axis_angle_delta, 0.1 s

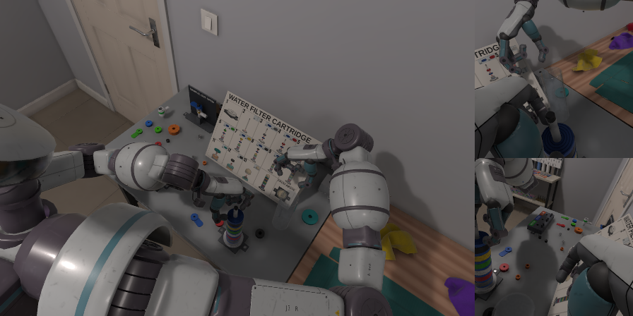R 553 -440 221, -27 8 -96, 29 96 0, 37, tips 22 18 143, 23 98 144, 9 54 92. L 379 -298 198, -22 -26 -94, -77 64 0, 29, tips 25 -24 134, 25 -92 135, 9 -56 78. Base. Camera -24 -402 1063, 57 15 -81, 31 -95 4

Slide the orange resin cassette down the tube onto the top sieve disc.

right position: -3.7 -2.2 2.0; rotation: 0.00 0.19 0.98 4.6; gripper: 3.7; thumb: 0.0 0.0 0.0; index: 0.0 -0.1 0.0; middle: 0.0 0.0 -0.1
left position: 2.1 2.2 0.5; rotation: 0.09 -0.06 0.99 0.2; gripper: 3.6; thumb: -0.4 0.6 0.9; index: -0.2 -0.5 0.8; middle: 0.0 0.2 0.9
base: 0.0 0.0 0.0
